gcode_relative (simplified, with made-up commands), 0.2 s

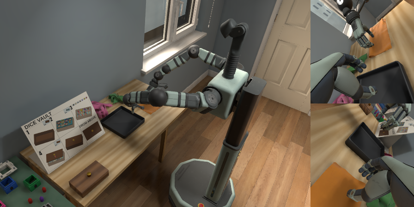R 538 67 72, -2 -1 -100, 20 98 -1, 44, tips 13 11 105, 17 68 105, 4 67 106, -11 68 102. L 514 271 139, 6 -10 -99, -46 88 -11, 44, tips 13 -11 104, 20 -68 105, 5 -68 105, -9 -34 55. Base. Camera -263 1276 1194, 41 -67 -62, -82 -57 8

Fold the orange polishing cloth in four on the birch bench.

T1 G91 G1 X2.8 Y10.8 Z-13.4 A-1.0 B0.2 C3.8 S43.8
T2 G91 G1 X1.6 Y7.9 Z1.6 A0.7 B0.4 C-3.4 S44.2
